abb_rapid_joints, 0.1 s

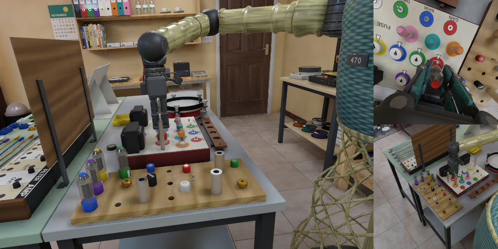R joints 96 49 76 112 -90 -80 60, 688 -187 128, -1 0 -100, -4 100 0, 26. Torso joints 668. Base. Camera 658 527 361, -7 -94 -33, -99 10 -6
MoveAbsJ [95.9,48.7,76.1,111.7,-89.5,-80.0,60.0], vmax, fine, tool0;
g_MoveTo 25.8;
Set_torso [668.0];
Set_base [0.0,0.0,0.0];

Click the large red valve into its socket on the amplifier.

MoveAbsJ [96.0,48.5,75.9,111.6,-89.6,-80.3,60.2], vmax, fine, tool0;
g_MoveTo 36.9;
